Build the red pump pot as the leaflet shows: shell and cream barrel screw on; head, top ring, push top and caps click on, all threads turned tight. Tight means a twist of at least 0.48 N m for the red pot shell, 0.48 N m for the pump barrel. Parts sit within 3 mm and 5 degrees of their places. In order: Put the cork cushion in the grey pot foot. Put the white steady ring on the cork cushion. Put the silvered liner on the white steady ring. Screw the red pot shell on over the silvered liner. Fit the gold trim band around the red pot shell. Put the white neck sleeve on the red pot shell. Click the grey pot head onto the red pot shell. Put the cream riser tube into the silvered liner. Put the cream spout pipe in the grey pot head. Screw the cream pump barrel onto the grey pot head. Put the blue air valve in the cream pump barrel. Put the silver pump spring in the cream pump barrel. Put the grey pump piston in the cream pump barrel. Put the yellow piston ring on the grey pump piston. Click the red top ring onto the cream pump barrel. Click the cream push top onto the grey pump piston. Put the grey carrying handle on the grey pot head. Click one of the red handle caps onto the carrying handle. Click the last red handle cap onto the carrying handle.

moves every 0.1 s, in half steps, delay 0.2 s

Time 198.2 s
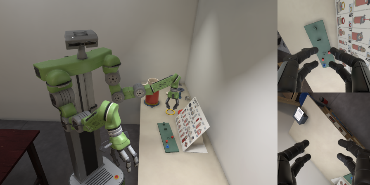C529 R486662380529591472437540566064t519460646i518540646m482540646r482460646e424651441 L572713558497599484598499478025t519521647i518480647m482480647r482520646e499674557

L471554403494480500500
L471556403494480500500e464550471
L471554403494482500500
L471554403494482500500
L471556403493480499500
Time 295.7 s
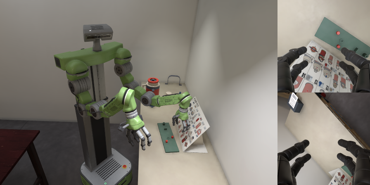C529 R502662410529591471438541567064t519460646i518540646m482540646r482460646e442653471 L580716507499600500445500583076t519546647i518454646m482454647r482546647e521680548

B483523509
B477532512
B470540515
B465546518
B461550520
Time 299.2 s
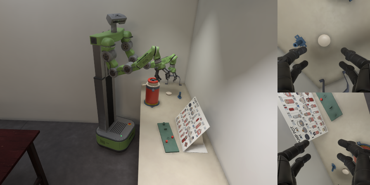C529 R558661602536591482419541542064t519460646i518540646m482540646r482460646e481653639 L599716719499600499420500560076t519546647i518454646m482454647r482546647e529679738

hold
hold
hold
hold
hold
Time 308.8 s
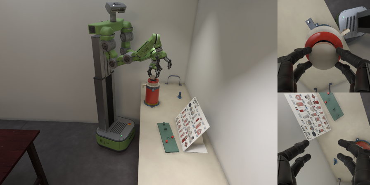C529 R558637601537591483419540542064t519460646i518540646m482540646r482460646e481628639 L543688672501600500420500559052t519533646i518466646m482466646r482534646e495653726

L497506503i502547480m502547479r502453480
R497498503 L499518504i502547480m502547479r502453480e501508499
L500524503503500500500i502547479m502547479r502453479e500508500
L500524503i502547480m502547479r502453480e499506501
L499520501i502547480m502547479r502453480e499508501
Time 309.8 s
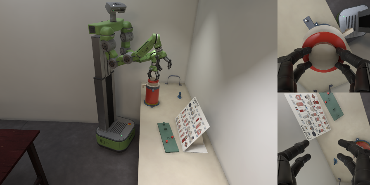C529 R558636601537591483419541542064t519460646i518540646m482540646r482460646e481628639 L543694673501600500420501559052t519533646i518466646m482466646r482534646e494656727

L499514501
L499506501
L497500503
L497494503
L497492503
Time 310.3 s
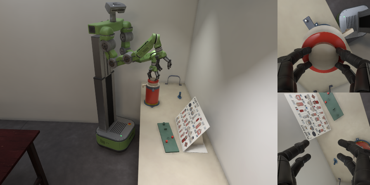C529 R558637601537591483419541542064t519460646i518540646m482540646r482460646e481628639 L543694673501600501420500559052t519533646i518466646m482466646r482534646e494656727

hold
hold
Lt499469489i500545481m500545481r500456481e501480499
Lt500484496i500523494m500523494r500477494e501482499
Lt500501500i500500501m500500501r500500501
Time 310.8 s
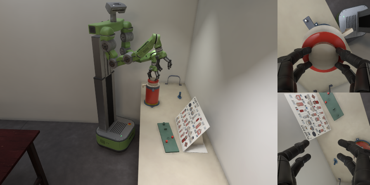C529 R558637601537591483419540542064t519460646i518540646m482540646r482460646e481628639 L543694673501600501420500559052t519533646i518465646m482465646r482534646e494655727

Li500499500m500499500r500501500
Lt500501500i500499500m500499500r500501500
Lt500501500i500499500m500499500r500501500
L499498501t500503500i500498500m500498500r500502500
Lt499510501i500492500m500492500r500509500
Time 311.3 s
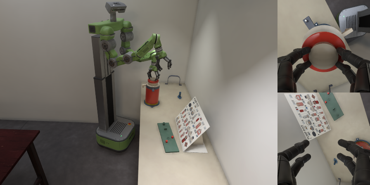C529 R558637601537591483419541542064t519460646i518540646m482540646r482460646e481627639 L543693673501600501420500559057t520536646i518462647m482462647r482537647e493653728

Lt499510501i500490500m500491500r500509500
Li500493500m500493500r500507500
Lt499502500
hold
hold
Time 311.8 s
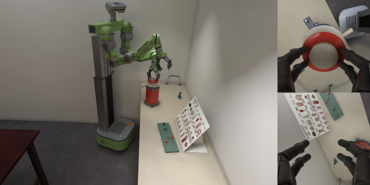C529 R558637601537591483419541542064t519460646i518540646m482540646r482460646e481627639 L543693673501600501420500559076t518546647i518454647m482454647r482546647e493653728

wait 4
L499500504
hold
hold
L499496501
L499478501
L500458503t500497500i500503500m500502500r500497500
L509446505500504500500t500492500i500508500m500508500r500492500
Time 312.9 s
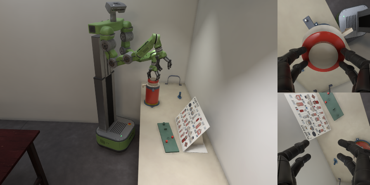C529 R558637601537591483419541542064t519460646i518540646m482540646r482460646e481627639 L543693673501600501420500559076t518546647i518454647m482454647r482546647e493653728

L522448512501508501500t500488500i500512500m500511500r500488500
L550474526503514503500t500488500i500512500m500511500r500488500
L576504539503520506500t500488500i500512500m500512500r500488500
L589518551504524507500t500490500i500512500m500512500r500488500
L593516558504526504500t500495500i500505500m500506500r500495500
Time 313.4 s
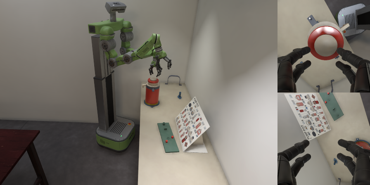C529 R557636601537591483419541542064t519460646i518540646m482540646r482460646e481628639 L551684676499600502424498565052t518533647i518465647m482464647r482534647e500644726

L591510564504526501500t500496500i500505500m500506500r500495500
L585506567504526501500t500493498i500510497m500510497r500491497
L582502570506526503500t500499500i500503500m500503500r500498500
L580500573506524503500
L577500579504524501500m500497501
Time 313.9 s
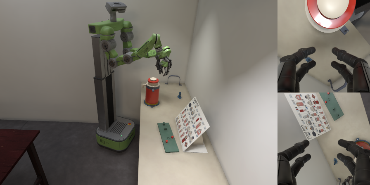C529 R558637601537591483419541542064t519460646i518540646m482540646r482460646e480628639 L574687691495600507441492581029t518522646i518478646m482477646r482523646e514640727

L572502584504524501500t500501500
L566504590507524501500i500499500
L559504595507524501500
L551506598506524500500e535500530
L545508598506524500500e529506533
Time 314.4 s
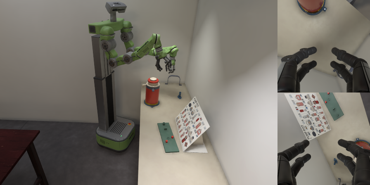C529 R558637601537591483419541542064t519460646i518540646m482540646r482460646e480628639 L594688713494599513460486591032t518525647i518476647m482475647r482524647e527635733

L542508601506524500500
L541506602507522498500
L539510601507522498500
L539510601506522500500
L539508601506522500500
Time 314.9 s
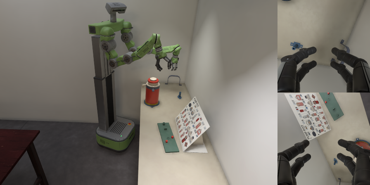C529 R558636601537591483419541542064t519460646i518540646m482540646r482460646e481628639 L606690739496598519480481596033t518525646i518476647m482475647r482524647e533635743

L539508601507522498500
L538508599507522498500
L538508599507522498500
L538508597507522498500
L533508590506520497500
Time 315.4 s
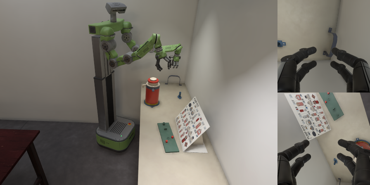C529 R558637601537591483419541542064t519460646i518540646m482540646r482460646e481628639 L617693765499597524500476597033t518525646i518476647m482475647r482524647e541633753

L527504570506516497500
L518502548503510497500
L508498521
L499498504
L496496499
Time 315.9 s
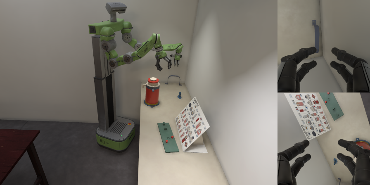C529 R558636602537591482419541542064t519460646i518540646m482540646r482460646e481628639 L625695784503596527513473595033t518525646i518476647m482475647r482524647e546630760

L496498499501500499500
hold
R497506500 L496506499
R497520500e504520498 L496518499e501536499
R496536499e504536498 L496534499e501554499
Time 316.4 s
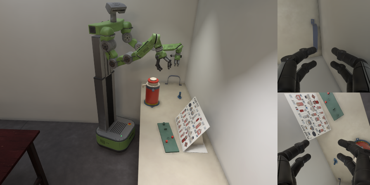C529 R558637601537591483419541542064t519460646i518540646m482540646r482460646e481628639 L626695784504596528513472595033t518525646i518476647m482475647r482524647e546631760

R496548499e504550498 L496548499e501556499
R497554497e503554500 L496554499e504550498
R497560500e501558499 L496558499e501550499
R496554499e501554499 L496552499e503548500
R494548500e504548498 L496544499e504546498
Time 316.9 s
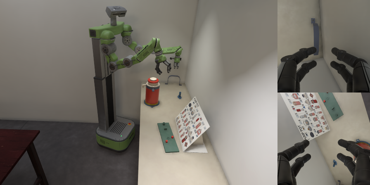C529 R558648601537591483419540542064t519460646i518540646m482540646r482460646e480641639 L626707784503596528513472595033t518525646i518476647m482475647r482524647e546645760

R496544499e504546498 L494542500e501544499
R497542500e504544498 L496542499e501542499
R497542500e504542498 L496540499e504540498
R496540499e504542498 L496538499e504540498
R496532499e504534498 L496530499e503536500
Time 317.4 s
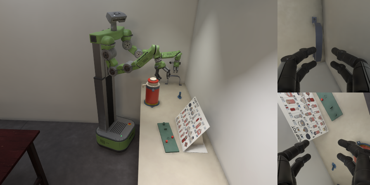C529 R558661602537591483419541542064t519460646i518540646m482540646r482460646e480653639 L626720784504596527513472595033t518525646i518476647m482475647r482524647e546657760

R496518499e506522497 L496516499e504526498
Le504510501
hold
hold
hold
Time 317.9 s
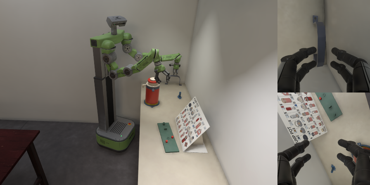C529 R558667601537591482419541542064t519460646i518540646m482540646r482460646e481658639 L626725784504596527513472595033t518525646i518476647m482475647r482524647e546663760

hold
L496512502500504500500
L493524504
L493532504500504500500
L494532503
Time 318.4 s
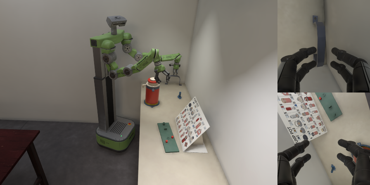C529 R558667601537591483419541542064t519460646i518540646m482540646r482460646e481658639 L625727784504596527514472595033t518525646i518476647m482475647r482524647e545665760

L494528500
L496524499
L497512497
hold
hold
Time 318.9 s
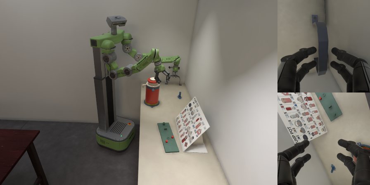C529 R558667602537591483419541542064t519460646i518540646m482540646r482460646e481658639 L625735785504596527515472595033t518525646i518476647m482475647r482524647e545667760

Lt500498500i500503500m500503500r500497500
Lt500495500i500505500m500505500r500495500
Li500505500m500505500r500495500
Lt500495500i500505500m500505500r500495500
Lt500495500i500505500m500505500r500495500
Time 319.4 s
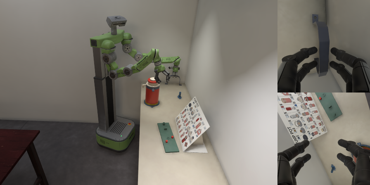C529 R558667602537591483419541542064t519460646i518540646m482540646r482460646e481658639 L625735785504596527515472595025t518521646i518479647m482479647r482521647e545668760

Lt500495500i500505500m500505500r500495500
Lt501500500i500501500m500501500r500499500
Lt500494497i500510496m500510496r500490496
Lt500488495i500519492m500519492r500481492
Lt500482492i500525488m500525488r500475488
Lt500484493
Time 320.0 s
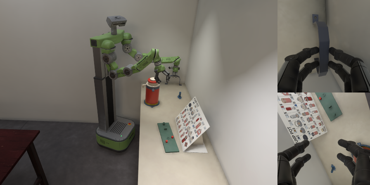C529 R558667602537591483419541542064t519460646i518540646m482540646r482460646e481658639 L625735785504596527515472595018t518517646i518483646m482483646r482517646e545668760

hold
Lt500492497i500512495m500514494r500486494
Li500512495
hold
Lt500491496i500513494m500515493r500485493
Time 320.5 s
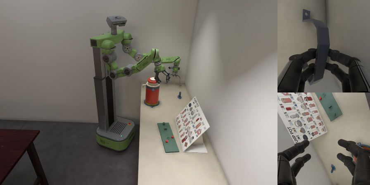C529 R558667602537591483419541542064t519460646i518540646m482540646r482460646e481658639 L625735785504596527515472595000t518507643i518496642m482495642r482505642e545668760

Lt500490496i500514494
Lr500484493
L493496496i500514493m500516492r500484492
L484492488t500489495i500515492
L474488481499500499500m500517492r500483492
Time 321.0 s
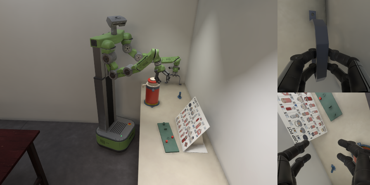C529 R558667602537591483419541542064t519460646i518540646m482540646r482460646e481658639 L625735784504596527515472595000t518507644i518496643m482494643r482505643e545668760

L468486475
L467486474499500499500
L467488471497500500500t500488495i500516492m500518491r500483491
L465492470497500500500
L459496464497500500500r500482491
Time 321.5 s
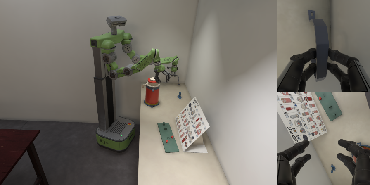C529 R558667602537591483419540542064t519460646i518540646m482540646r482460646e481658639 L618732779506596526515474595000t518507644i518496643m482494644r482505644e537675758

L452498460496500499500t500488494i500517491
L448498456t500487494m500519490r500482490
L449498455497498500500
L451500456497498500500
L452502457496500499500i500518491r500481490
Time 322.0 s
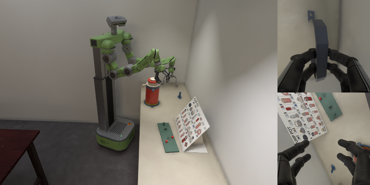C529 R558667601537591483419540542064t519460646i518540646m482540646r482460646e481658639 L607732768507597523515476596000t518506645i518496643m482495644r482505644e525682754

L452504460
L457508462497500500500
L462510467497500500500t500487493
L468512473497500500500m500520490
L471514478
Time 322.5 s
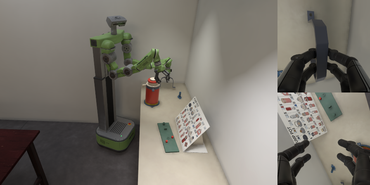C529 R558667601537591483419540542064t519460646i518540646m482540646r482460646e481658639 L595734758509597521515478597000t518506645i518496644m482494644r482505644e514688750

L477512481497500500500
L486506489
hold
hold
L499500501507498501500
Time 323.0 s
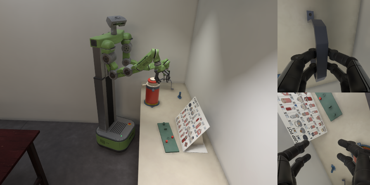C529 R558667601537591483419541542064t519460646i518540646m482540646r482460646e481658639 L591736754509598519514480597000t518506645i518496644m482495644r482505644e510691750

L499502501513500501500
L499504499516500501500
L497506500517500500500
L497506500514500500500
L497508500510500498500
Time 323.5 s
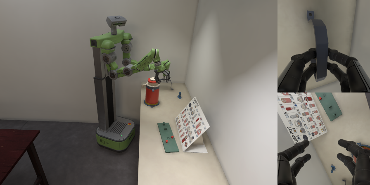C529 R558667601537591483419541542064t519460646i518540646m482540646r482460646e481658639 L591737755508595529514470594000t518506645i518496644m482495644r482505644e510691748

L499508501
L499508501
L497504500500500500500
hold
L497500500
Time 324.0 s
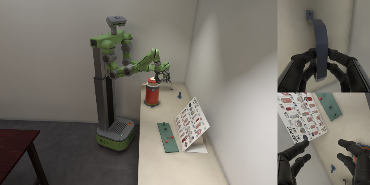C529 R558667601537591483419541542064t519460646i518540646m482540646r482460646e481658639 L591739755509594533514466593000t518506645i518496644m482495644r482505644e510692747

Lt500501502i500497503m500498502r500502502
Lt500499502i500500503m500501502r500499502
Lt500498501
Lt500498499i500503499m500503499r500497499
Lt500501499i500499499m500500499r500500499
Lt500510500i500490500m500490500r500510500
Lt500517500i500481500m500482500r500518500
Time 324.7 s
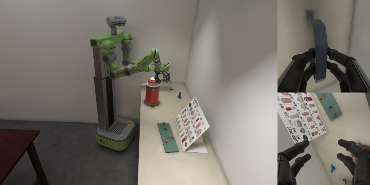C529 R558667601537591483419541542064t519460646i518540646m482540646r482460646e481658639 L591740755509594533514466593000t518508647i518494647m482493647r482507647e510692747

Lt500517500i500481500m500481500r500519500
hold
Li500493500
hold
hold
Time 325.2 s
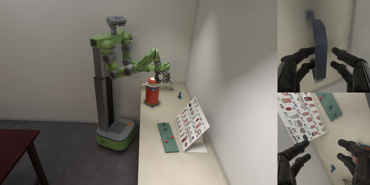C529 R558667601537591483419541542064t519460646i518540646m482540646r482460646e481658639 L591740755509594533514466593036t518526647i518474646m482474647r482526647e510692747

L499496499493500502500
L497494497486500503500
L497492497479500505500
L496492496478500506500
L496492496478500506500
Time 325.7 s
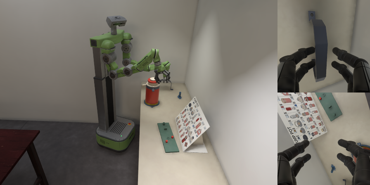C529 R558667601537591483419541542064t519460646i518540646m482540646r482460646e481658639 L591739754507597525515474596037t518527647i518473647m482473646r482527647e511691748

L496494496478500506500
L497492497476500505500
L498490496477500503500
L497486497483500503500
L496480499489500503500
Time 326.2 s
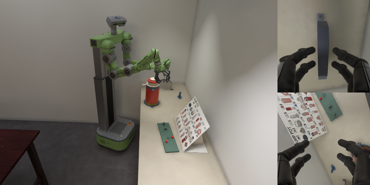C529 R558667601537591483419541542064t519460646i518540646m482540646r482460646e481658639 L590737752502600505515495599037t518527647i518473647m482473646r482527647e513689752

L497482497
hold
L497498500
hold
hold
hold
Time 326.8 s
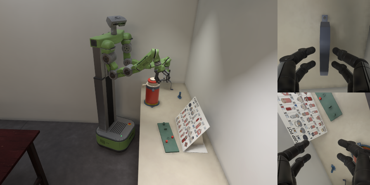C529 R558667601537591483419541542064t519460646i518540646m482540646r482460646e481658639 L590735752500600500516500599037t518527647i518473647m482473646r482527647e514688753

L497498503t500498500i500501500m500501500r500499500
Lt500495500i500505500m500505500r500495500
Lt500495500
L499500501t500495500i500505500m500505500r500495500
Lt500495500i500505500m500505500r500495500
Lt500495500i500505500m500505500r500495500
Lt500495500i500505500m500505500r500495500
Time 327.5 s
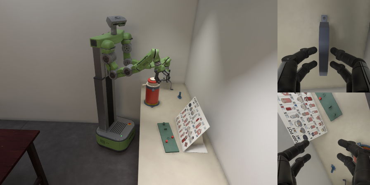C529 R558667601537591483419541542064t519460646i518540646m482540646r482460646e481658639 L590735752500600500516500599027t518521647i518478647m482478646r482522646e514688753

Lt500495500i500505500m500505500r500495500
Lt500499500i500501500m500505500r500495500
Lt500497499i500503499m500502499r500498499
Lt500491496i500513495m500512495r500489495
Lt500484493i500522491m500521491r500480491
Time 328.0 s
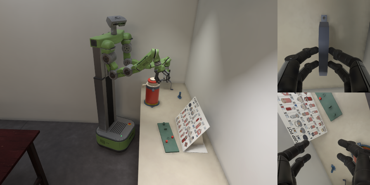C529 R558667601537591483419541542064t519460646i518540646m482540646r482460646e481658639 L590735752500600500516500599020t518517647i518481647m482482647r482517647e514688753

Lt500482492i500526488m500525489r500476489
L497498500500498500500
hold
hold
hold
hold
